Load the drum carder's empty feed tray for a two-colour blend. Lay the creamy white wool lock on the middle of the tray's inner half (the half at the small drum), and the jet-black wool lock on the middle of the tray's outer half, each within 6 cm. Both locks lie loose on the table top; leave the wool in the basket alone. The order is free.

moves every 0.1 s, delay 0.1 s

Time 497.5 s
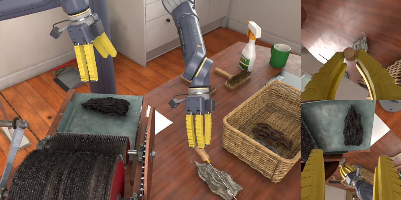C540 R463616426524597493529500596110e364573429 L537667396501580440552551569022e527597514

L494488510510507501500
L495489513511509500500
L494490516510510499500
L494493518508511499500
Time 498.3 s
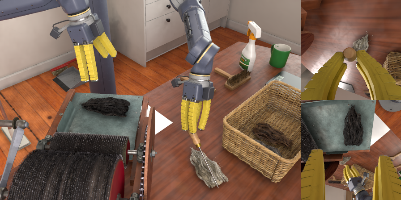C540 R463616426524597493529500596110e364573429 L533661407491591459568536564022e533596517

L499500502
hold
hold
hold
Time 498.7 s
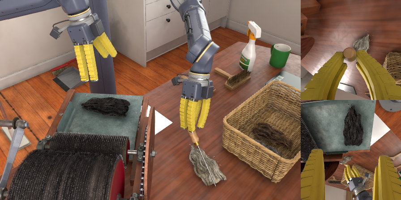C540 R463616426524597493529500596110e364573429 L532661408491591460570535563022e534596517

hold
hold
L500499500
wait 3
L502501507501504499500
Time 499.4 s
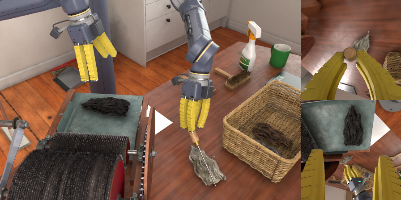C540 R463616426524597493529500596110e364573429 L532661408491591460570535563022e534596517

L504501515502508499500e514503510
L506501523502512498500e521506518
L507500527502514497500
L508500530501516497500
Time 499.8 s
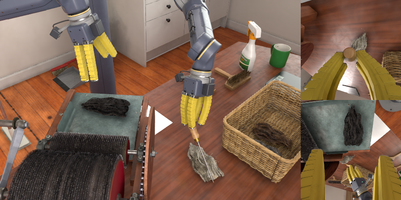C540 R463616426524597493529500596110e364573429 L534661414489592463577532556022e539598522

L509500530501517497500
L509500529502516497500
L507500525502514498500
L505500518501511498500
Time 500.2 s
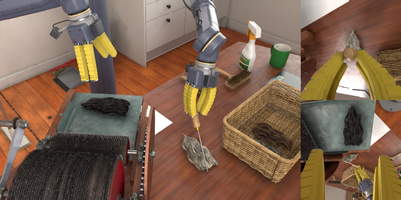C540 R463616426524597493529500596110e363573429 L538661428486594468590526534022e550601534

L503500511501507498500
hold
L500500501500501500500
hold
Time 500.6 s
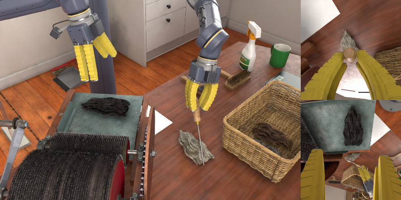C540 R463616426524597493529500596110e364573429 L539661432485594470593523527022e552602536

hold
hold
hold
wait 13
L498499506500501499500
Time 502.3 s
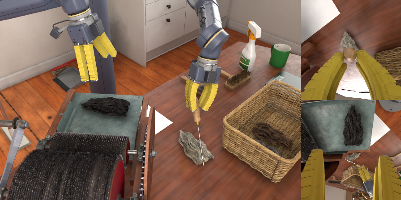C540 R463616426524597493529500596110e364573429 L539661432485594470594524526022e552602536

L496499512500502498500
L495500519500503497500
L494501524500504497500
L493501525501504497500
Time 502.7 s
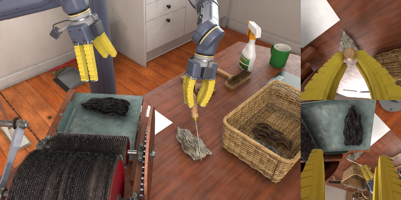C540 R463616426524597493529500596110e364573429 L537661439488594470595520522022e556604543

L494499522501504497500
L495498515501503498500
L497495509501502498500
L499486507500501499500
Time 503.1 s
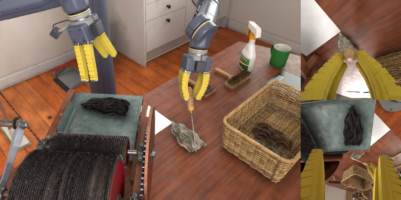C540 R463616426524597493529500596110e363573429 L535660446490595471597516519022e558605548

L500479507499500499500
L501485505499499500500
L501495502
hold
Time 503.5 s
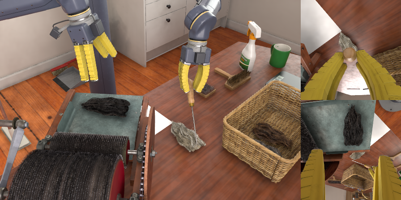C540 R463616426524597493529500596110e364573429 L535654449491595470597515519022e562603550

hold
R510503501 L499497510496498498500
R522507501500502500500 L498496522492495496500
R535510501500505500500 L497502531489493495500
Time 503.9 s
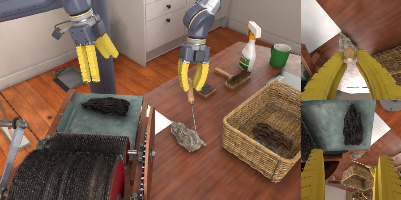C540 R466617426524597493529500596110e365573429 L535653451494594466597514521022e563604552

R542513500499508499500 L496508534488491495500
R547515500499511499500 L495514534487490494500
R548515501499512498500e547516504 L495518532487490492500
R548516499498512498500 L494522528488490491500
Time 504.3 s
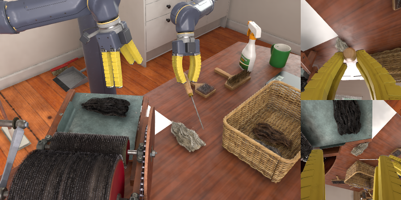C540 R486624426524597489544500590110e387579428 L533658467509585448594510533022e563616577

R548518499498512498500 L494523526488490491500
R548519500498513498500 L496526523489490491500
R546521500498513498500 L497528520489489491500
R545524499498512498500 L497531517490489490500
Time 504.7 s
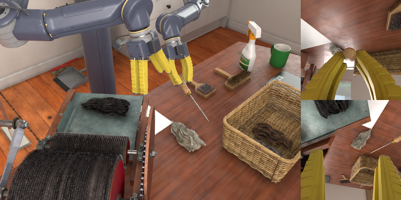C540 R507632425523596483559500580110e408584432 L532669477528573437589505546022e553628592

R543528499498512498500 L498533515491490490500e470522520
R539533498498512498500 L499531511493493492500e478515513
R535537498498513498500 L501526507496495495500e485510508
R529541497498513497500 L501521504e491505503
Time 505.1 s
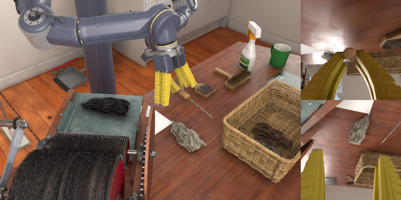C540 R522644424521595478571501570110e422589439 L531681482542562434584501555022e544634598

R523544496498512497500 L502518502500499499538e496502501
R516545495498511498500 L502511501
R511544495498509499500
R506536495498505499500
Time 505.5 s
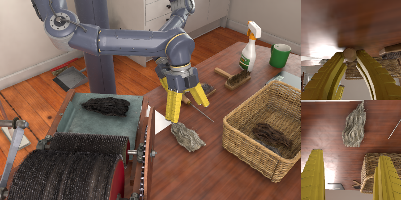C540 R531662423518595473582500557110e434596449 L532687483545561435583500556022e542636598

R503525496498502499500
R501513497499501499500
hold
hold
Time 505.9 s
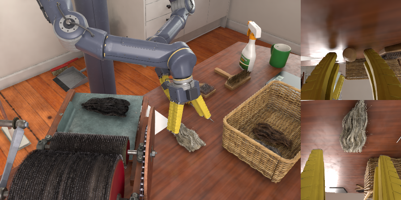C540 R533671421518594471584501554110e439600454 L532687483544562435583500556061e542636598

hold
hold
hold
R501510499500500500487 L497492503
R502521497 L495482507
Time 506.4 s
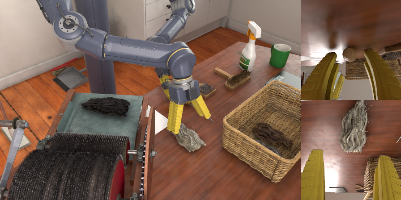C540 R533673421518594471584500554110e439600455 L531685483544561435583500556061e542636599

R503530496 L494473512
R504533495 L495467515501500501540e506496512
R504529496499500499500 L499463518504500503540e510493511
R503522497499500499460 L505461519506500504540e512492510
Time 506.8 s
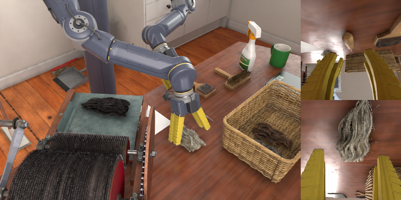C540 R534685420518594472584500554102e444602460 L529674489543563435583500556061e543635603

R501513497499500499460 L508464520506499504540e512492509
R501506499500500499460 L511468518505499504535
R500502499500500500460 L510475514504499503500
R500500500500500500472 L507483510
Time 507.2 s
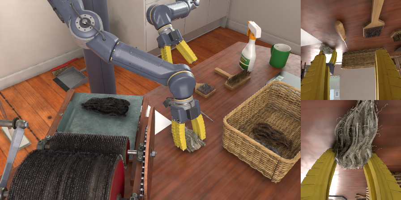C540 R534690418518594471584500554052e448603464 L533658498539571441583501556110e549631608

L504492505
L501497501501500500500
hold
hold
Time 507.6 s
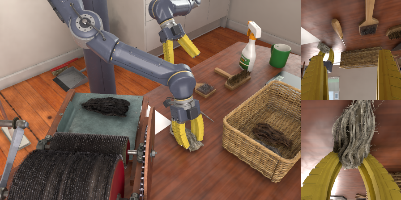C540 R535690419519594471584500554038e448603464 L534656499539572442583500556110e550631608

R500491501
R500481501
R499470499 L500500500
R500464500
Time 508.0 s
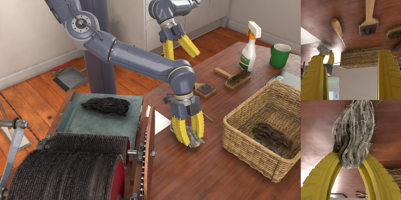C540 R534684419519594471584500554038e446603461 L534656499539572442583500556110e550631608

R500461499500498500500e488488481
R499463500500497500500e489486482
R498470500500496501500
R499479500501496501500
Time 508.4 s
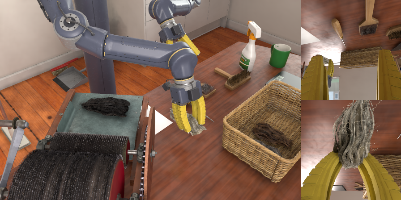C540 R534668419520594471583500556038e440598454 L534656499539572442583500556110e550631608

R500490500
hold
R500500500500500500500
hold
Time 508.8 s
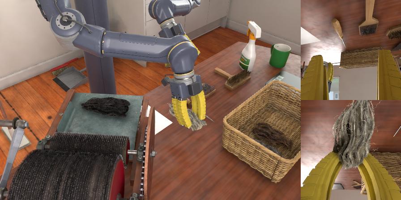C540 R534664419520594473581500559038e438596451 L534656499539572442583500556110e550631608

hold
hold
R499487500500497500500
R497473500499493500500
R491459500499489500497 L500500500
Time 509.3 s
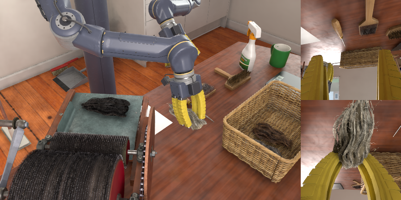C540 R534662419521594473580500560038e437596450 L534656499539572442583500556110e550631608

R485453502500487500508
R475453502501485500500
R467457502501485501500
R459464501501485501500
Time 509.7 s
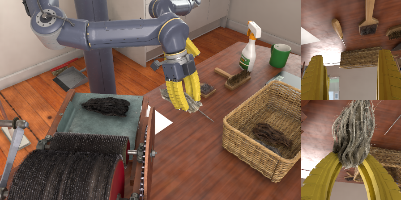C540 R527644420526593476567500574036e426591441 L534656499539572442583500556110e550631608

R453470500501485501500
R449477496501484501500
R447482493501484501500
R447490489501485501500
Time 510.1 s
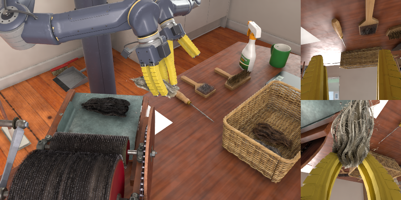C540 R505629419531594483547501588037e398584431 L534656499539572442583500556110e550631608

R447498484501485501500
R449508479501485501500
R453516476501485500500
R460526473501486500500
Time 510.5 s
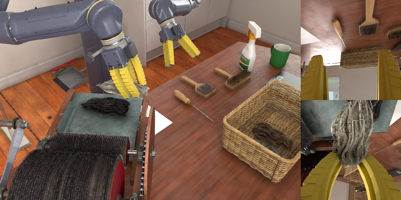C540 R485629414533594489529501596037e381583430 L534656499539572442583500556110e550631608

R467534472501487500500
R476539475500492500500
R484539481500496500500
R492534489
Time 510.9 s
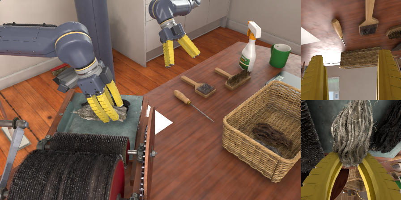C540 R471642402534594496511500599037e369588434 L534656499539572442583500556110e550631608

R497527496499500500531
R500517500
R501508501
hold
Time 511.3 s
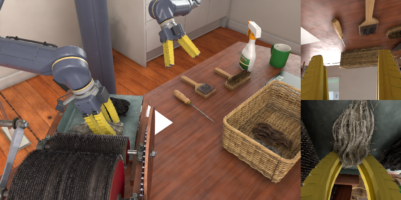C540 R469654400535594497510500600042e370593436 L534656499539572442583500556110e550631608

R500501500
hold
R500500500
hold
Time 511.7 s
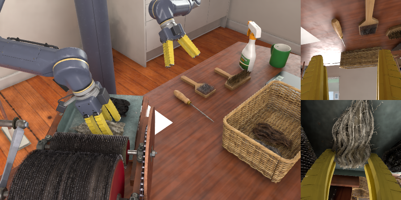C540 R469655400534594496510500600068e370593437 L534656499539572442583500556110e550631608

hold
hold
R500487500
R500473500
R498459503
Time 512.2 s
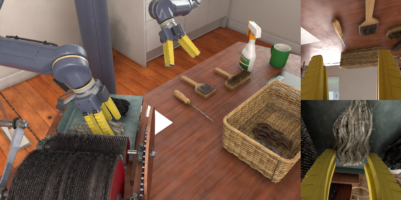C540 R469651400535594496510501600068e369592436 L534656499539572442583500556110e550631608

R496452507500500501540
R492448512500500501540
R489449519501500500540
R485452523501499500540
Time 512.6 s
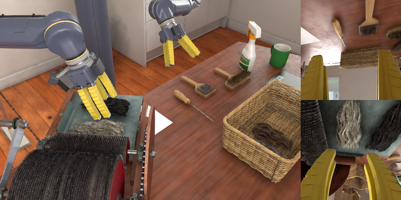C540 R466630404534594495510501599068e365582432 L534656499539572442583500556110e550631608

R484457525501499500540
R487467522501500500533
R490478516
R495489509
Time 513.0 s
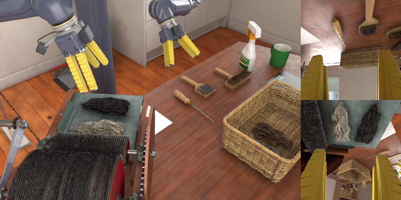C540 R460613414535594495510501599110e356571431 L534656499539572442583500556110e550631608

hold
hold
hold
hold
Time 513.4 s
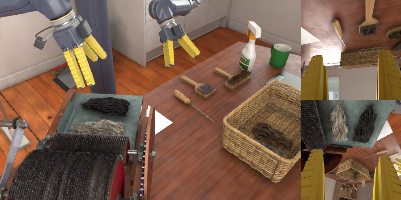C540 R460612415535594496510500599110e355570431 L534656499539572442583500556110e550631608

hold
hold
hold
hold
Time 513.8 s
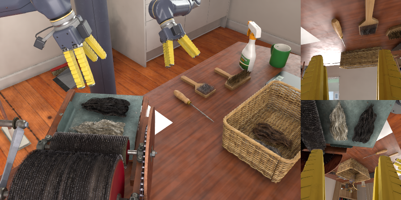C540 R460612415534594496510500599110e355570431 L534656499539572442583500556110e550631608

hold
hold
hold
hold
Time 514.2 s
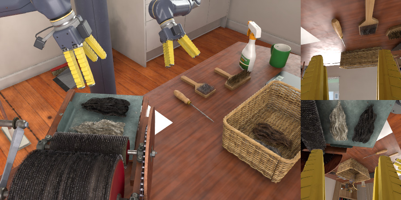C540 R460612415534594496510500599110e355570431 L534656499539572442583500556110e550631608

done
